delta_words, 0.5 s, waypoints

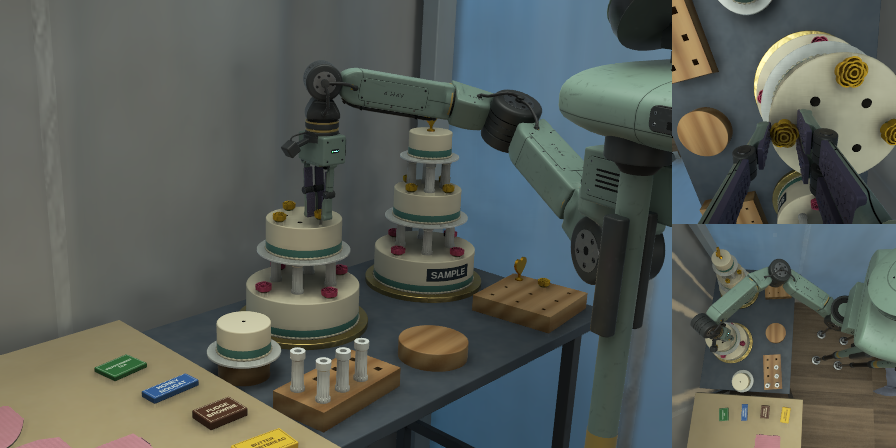R -19 469 1614, 0 100 0, -60 0 80, 25. Base. Camera 727, 1 30 96, 100 -2 0

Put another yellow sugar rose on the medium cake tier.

R down 11 tipaway 0 close 2
